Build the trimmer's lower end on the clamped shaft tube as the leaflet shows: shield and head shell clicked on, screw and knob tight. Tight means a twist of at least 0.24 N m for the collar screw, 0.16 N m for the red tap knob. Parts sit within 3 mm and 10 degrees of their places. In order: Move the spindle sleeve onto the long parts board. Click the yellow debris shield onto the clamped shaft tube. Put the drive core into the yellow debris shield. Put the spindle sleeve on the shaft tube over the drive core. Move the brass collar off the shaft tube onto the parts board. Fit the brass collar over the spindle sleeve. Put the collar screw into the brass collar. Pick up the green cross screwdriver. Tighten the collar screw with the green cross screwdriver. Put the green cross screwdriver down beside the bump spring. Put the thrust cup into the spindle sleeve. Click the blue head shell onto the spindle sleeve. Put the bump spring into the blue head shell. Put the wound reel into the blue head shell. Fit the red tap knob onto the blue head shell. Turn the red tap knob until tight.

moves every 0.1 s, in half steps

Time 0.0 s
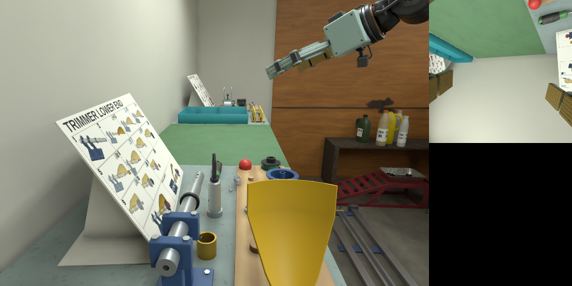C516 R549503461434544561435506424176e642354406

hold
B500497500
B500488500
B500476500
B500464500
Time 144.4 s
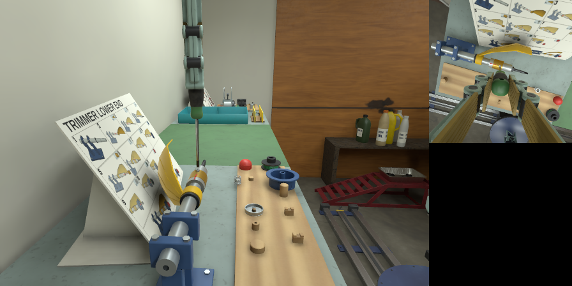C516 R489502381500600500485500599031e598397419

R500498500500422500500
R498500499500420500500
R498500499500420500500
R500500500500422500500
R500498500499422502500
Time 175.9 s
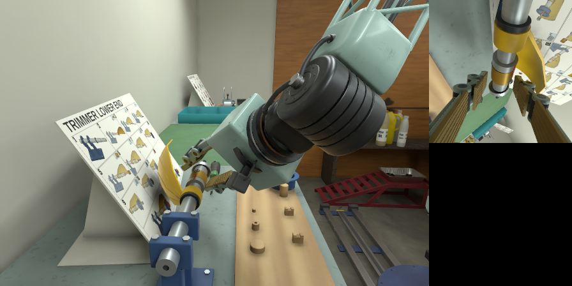C516 R491554386453553571430429506056e599426375

hold
hold
R511478492493506501500
R522460489484512500500
R538454501471522498500
R548466520460534494500
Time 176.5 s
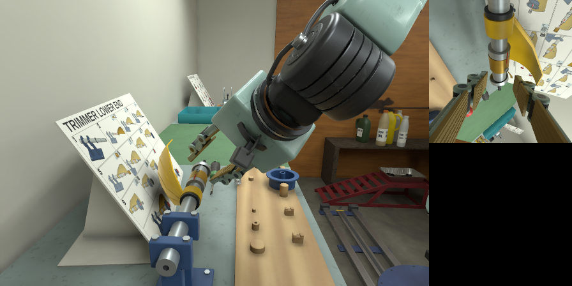C516 R494548385457558569431430516056e602418379

R553476532455542491500
R548486534456544489506
R542496535457544487500
R540500534456544489511
R537500532456546489500
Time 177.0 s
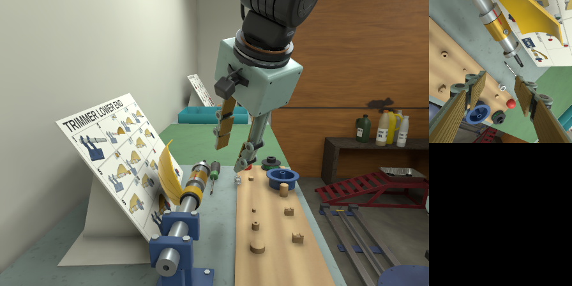C516 R507544393484584552443450565062e603401398

R534502533458548488505
R533504532458548488500
R532504529457548490505
R529502530460548489500
R529504530461548487505
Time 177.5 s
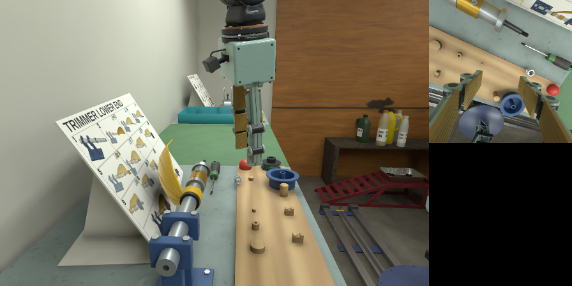C516 R517544401507598519477483596077e601393420

R527504529463550488500
R527504529465552489504
R526506528465552489500
R526504528466552488505
R525504530467552489500
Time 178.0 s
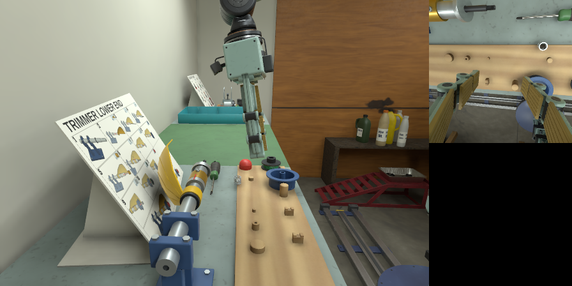C516 R525546410515596478529517594092e601388442

R525506530470552488505
R527506529471554486500
R526506528473554487505
R526506531476554486500
R526506531477554485505
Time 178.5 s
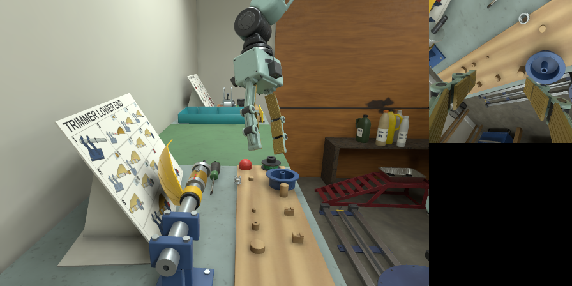C516 R532547417506586449573532561102e603384461

R526506531479554484500
R528506532481554485504
R530506533484554484500
R529508535486554483505
R530508533486554483500
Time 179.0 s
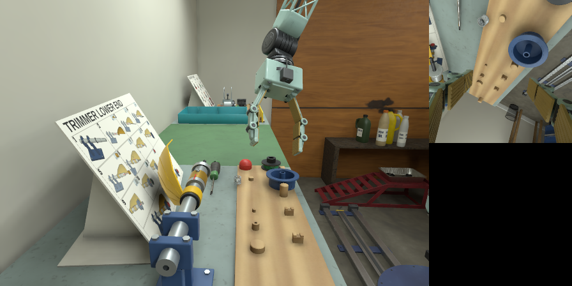C516 R539549426486576436596526509116e607381473

R533512535489554482504
R536516538490554481500
R538520542493552480500
R538530542496552479500
R536540534497548477500
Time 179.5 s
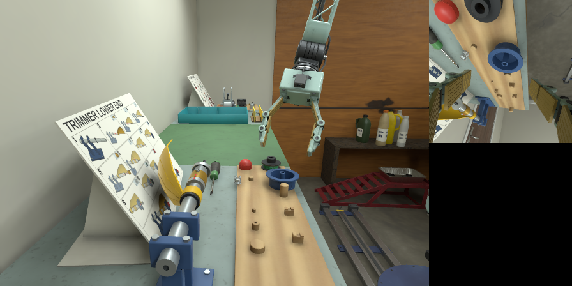C516 R549554438466574442590507456120e611378480

R516546512500530484500
R496544491500512491500
R492528486503504495500
hold
hold
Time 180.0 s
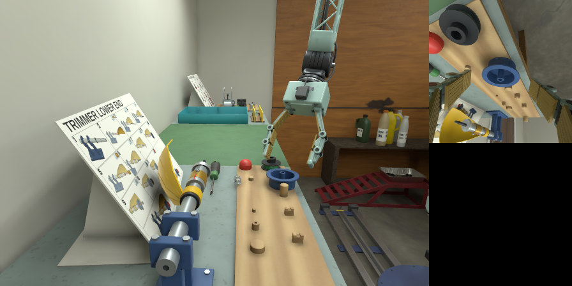C516 R551563438463576447582500443120e606383479

hold
hold
hold
R492512489
R485526478500500500493
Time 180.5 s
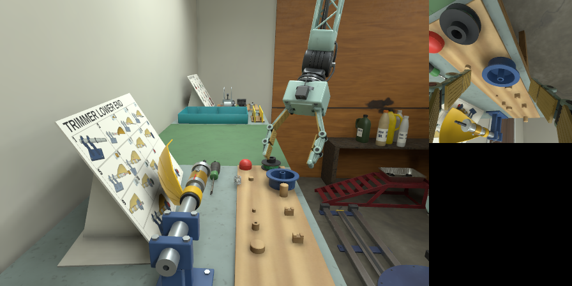C516 R550563437463577447582500443120e605383478

R482534474
R486530476499500502486
R488520484499500502500
R493514492
hold
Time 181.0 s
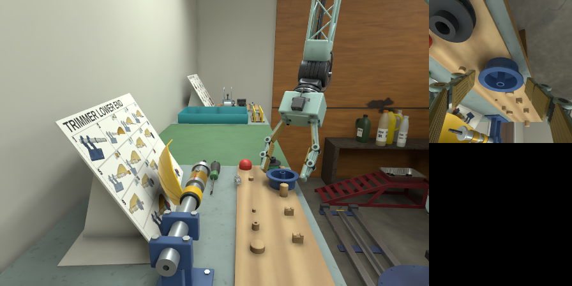C516 R547570432464577447582500443105e598390474

hold
R500500500
R500500500500500500475
hold
R500500500
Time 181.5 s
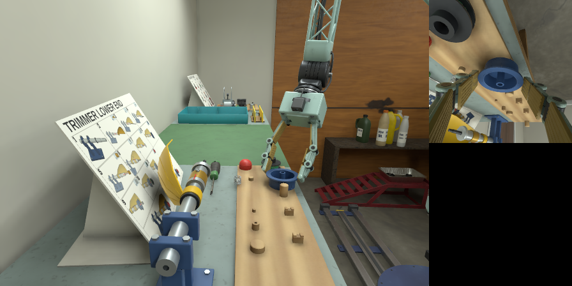C516 R547571432463576447582500443091e598390474

hold
hold
hold
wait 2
R491484500494506494500
R480468498489512487500
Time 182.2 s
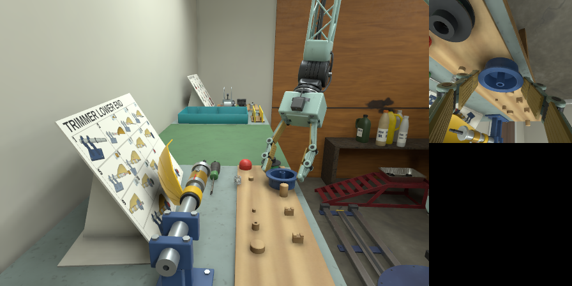C516 R546570432463576447582499443090e599389474

R467468498484520480500
R455476498477526476500
R452482496472530473500
R454484497470534472500
R454488497468538471500
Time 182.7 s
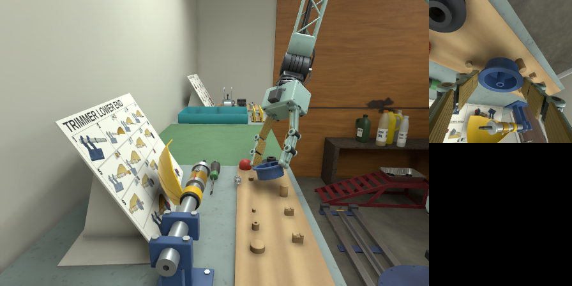C516 R535563431468573439560465427090e599389477

R455488498467540468500
R458488497467538468500
R458490497467538468500
R455490498466540467500
R458488497466538467500
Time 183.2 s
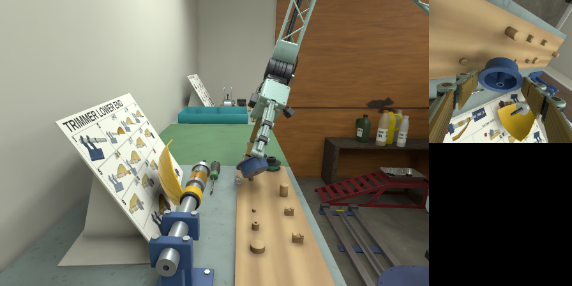C516 R524560430468565431519433428090e593396481

R460490498467538468500
R460490498467540468500
R458490497467540468500
R456490496467538468500
R455488498469538469500
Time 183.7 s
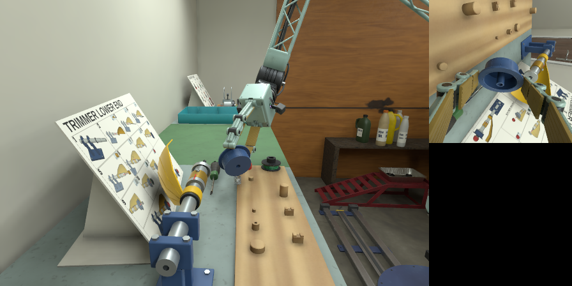C516 R512557429461555426470416454090e589403484

R454488497469538469500
R449490492467538468500
R444488489469538469500
R450488483475532475500
R464490475483524481500
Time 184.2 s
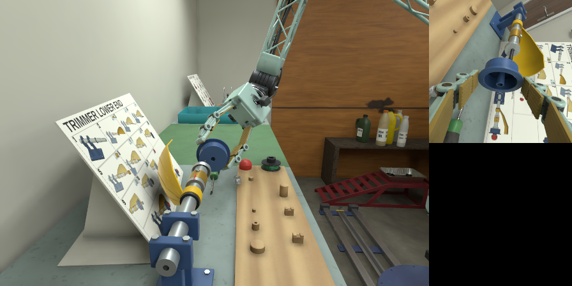C516 R497554426451546426433426498090e585407481

R477494476490516490500
hold
hold
hold
hold
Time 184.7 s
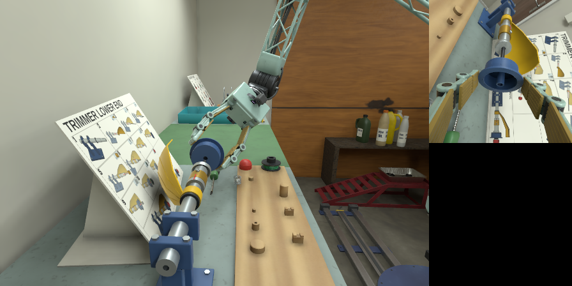C516 R494553423448546428430429506090e585406478

R499500497
R498502492
R497502489
R499502490
R499500490
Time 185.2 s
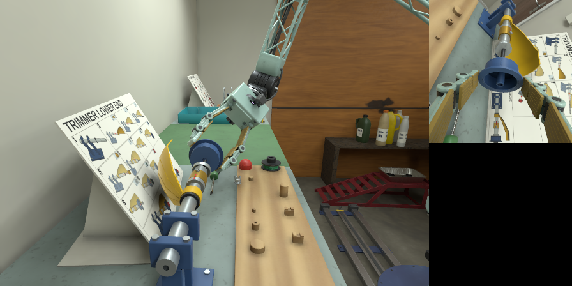C516 R494553421448546428430429506090e584407476

R500500488
R500500488500498500500
R500500488
R500500488
R500500488
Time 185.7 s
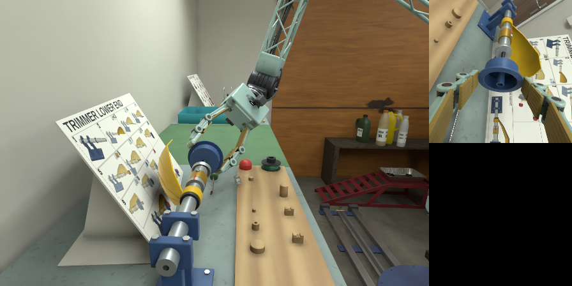C516 R493554418449546427430429505090e584407474

R500500488
R500500488
R499500490
R499498490
R499498490
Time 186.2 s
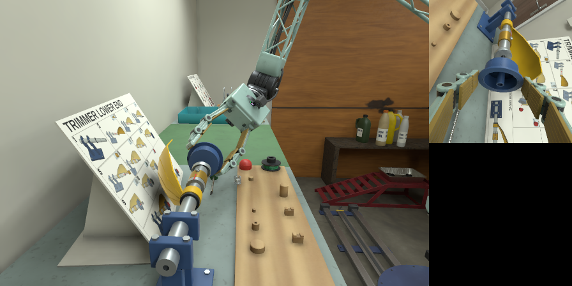C516 R493554415449546427430429505090e584407472

R499500493
hold
hold
R499500486
R497500469
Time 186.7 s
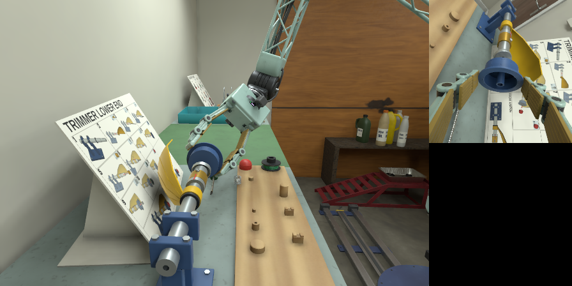C516 R493553413449545427430429505090e584407471

R496500461
R498498467
R499498477
R498500483
R499500486
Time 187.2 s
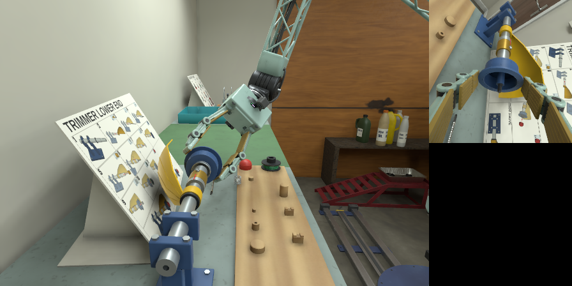C516 R492553406448546428430429505090e584407465

R497500480
R498500476
R495500472
R495500472
hold
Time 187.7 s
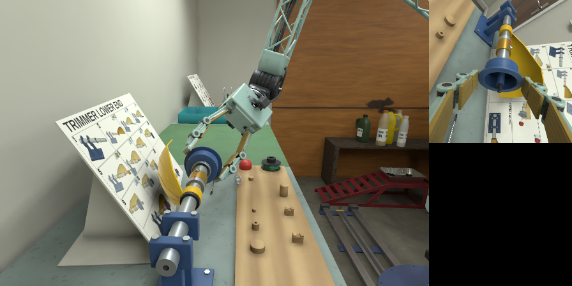C516 R492553405448547429430429505090e584406464

hold
R498500487
R499500502497496501510
R499500502
R501500498497498501500
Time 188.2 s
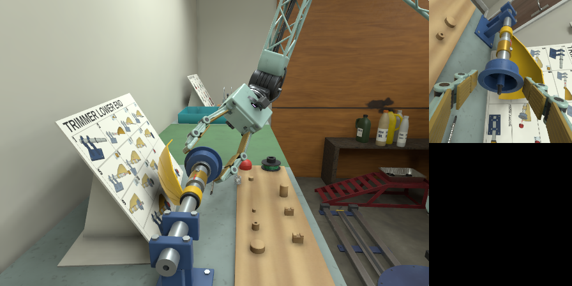C516 R493553404449546428430429505101e584406464

hold
R500500504
R498502512
R496506523
R496506528
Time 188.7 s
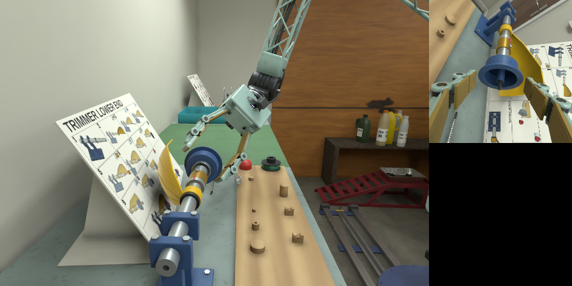C516 R492554407448546428430429505101e583407467

R496506523
R498504515
hold
hold
R501500498500500500468
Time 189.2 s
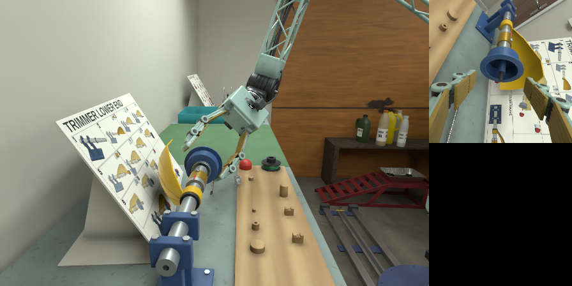C516 R492555411448545427430429505100e583408469

R500500500
hold
hold
hold
hold
R501500498
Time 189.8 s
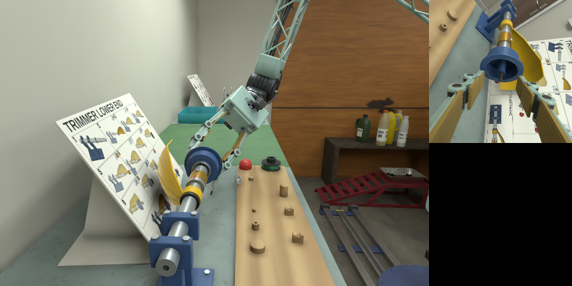C516 R492555411448545427430429505069e583408469

R499500493
R498500487
R497500485
R500500484
R499500481
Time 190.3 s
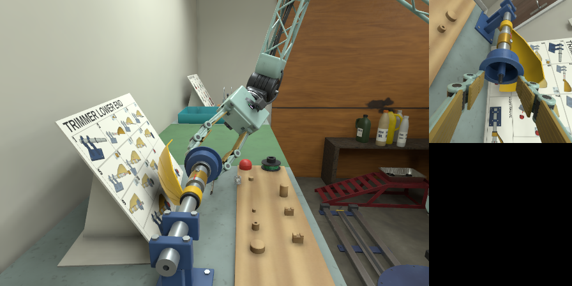C516 R491555410448546428430429506069e583408468

R498500476
R497500473
R496500470500498500497
R496500470497498501508
R496500470497498501500
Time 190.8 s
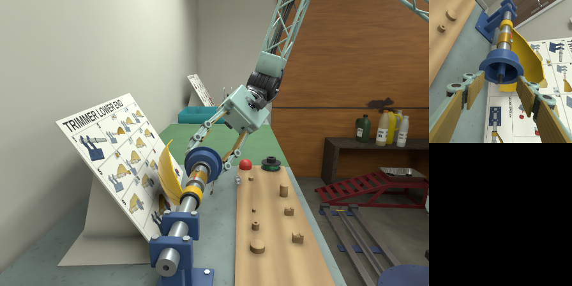C516 R491555409448546428430429505069e583407467

hold
R497500469
hold
hold
R499500490
R501500510497498501531
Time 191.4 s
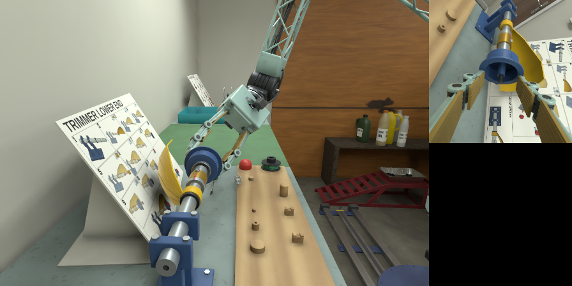C516 R492555410448546428430429505068e583407467

R500502512
hold
hold
hold
hold
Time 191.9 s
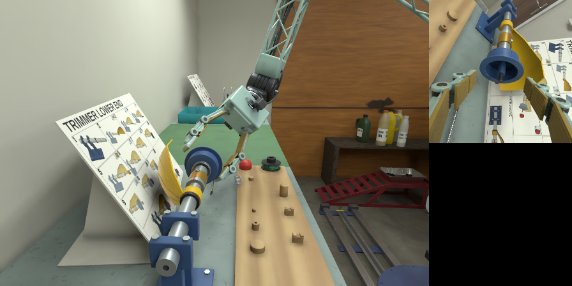C516 R492555411448546428430429505100e583408469

R501500498
R501496489
R503494479
R504494472
R505496475
